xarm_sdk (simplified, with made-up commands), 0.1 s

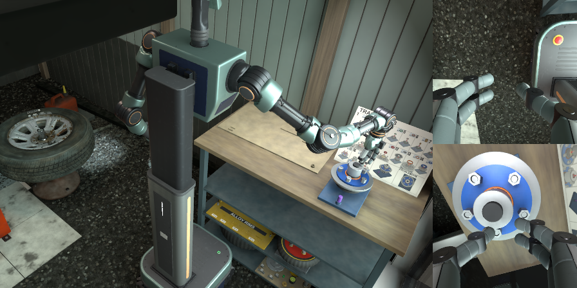R 458 -624 1044, 0 0 -100, 96 -28 0, 25, tips 0 -22 145, 12 21 146, -12 20 146. L 104 329 660, -2 12 -99, -8 -99 -12, 30, tips 0 24 145, 12 -23 147, -12 -23 147. Base. Camera -906 -781 2028, 64 45 -62, 61 -79 6
right.set_servo_cartesian([458.3, -624.1, 1044.1, -179.8, -0.1, 74.0])
right.set_gripper_position(169)
right.move_thumb(0.0, -21.6, 145.2)
right.move_index(11.5, 20.7, 146.4)
right.move_middle(-11.5, 20.4, 146.4)
left.set_servo_cartesian([104.3, 328.9, 659.9, -173.1, 1.6, -4.6])
left.set_gripper_position(199)
left.move_thumb(0.0, 24.0, 145.4)
left.move_index(11.5, -22.7, 146.7)
left.move_middle(-11.5, -22.7, 146.7)
base.move(0.0, 0.0, 0.0)

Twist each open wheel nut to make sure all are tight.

right.set_servo_cartesian([444.2, -618.9, 1044.7, -179.7, -0.1, 56.5])
right.set_gripper_position(170)
right.move_thumb(0.0, -21.7, 145.2)
right.move_index(11.5, 20.8, 146.3)
right.move_middle(-11.5, 20.9, 146.3)
left.set_servo_cartesian([104.3, 328.9, 659.9, -173.1, 1.5, -4.6])
left.set_gripper_position(200)
left.move_thumb(0.0, 24.3, 145.5)
left.move_index(11.5, -23.0, 146.8)
left.move_middle(-11.5, -23.0, 146.8)
base.move(0.0, 0.2, 0.0)
